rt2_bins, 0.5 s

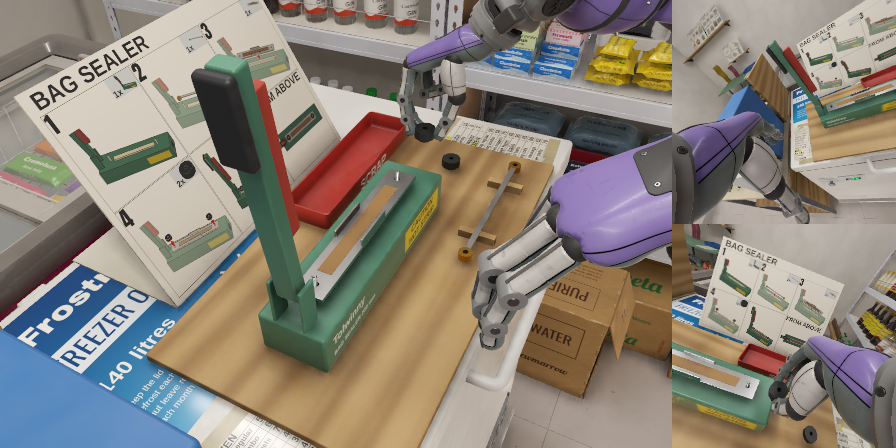R 587 -314 140, 11 22 -97, 89 -46 0, 18, tips 14 25 124, 25 60 126, 6 57 125, -10 43 56. L 482 105 274, 0 0 -100, -100 0 0, 96, tips 15 12 123, 21 -106 124, 4 -106 125, -13 -107 122. Camera 587 360 556, 14 -74 -66, -99 -14 -6

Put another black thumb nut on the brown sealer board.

0 113 97 67 128 128 128 247 129 129 127 128 128 128 128 128 128 128 128 128 128 128 128 128 128 128 0 128 128 128 128 128 128 128 128 128 128 128 128
